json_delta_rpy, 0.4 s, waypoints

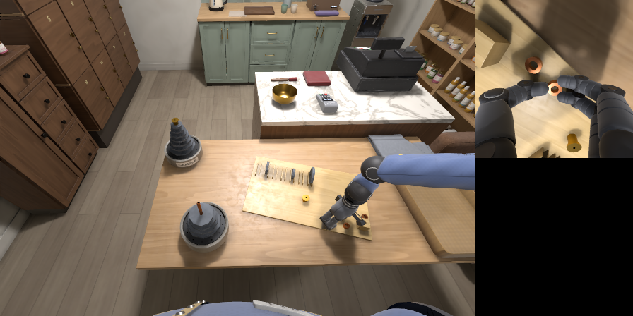R 530 -429 813, 0 0 -100, -40 92 0, 13, tips 0 -20 158, 15 15 160, -15 16 160. Base. Head 0 50. Camera 133 -9 1727, 64 0 -77, 0 -100 -1

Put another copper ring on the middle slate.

{"arm": {"position": {"x": -7.5, "y": 129.3, "z": 82.3}, "rotation": {"roll": 0.0, "pitch": 0.1, "yaw": 19.0}, "grip": 0.00, "thumb": {"thumb_x": 0.0, "thumb_y": 4.0, "thumb_z": -1.0}, "index": {"index_x": 0.0, "index_y": -2.8, "index_z": -1.1}, "middle": {"middle_x": 0.0, "middle_y": -3.8, "middle_z": -1.6}}, "base": {"forward": 0.1, "left": -0.1, "turn_left": 0.0}}
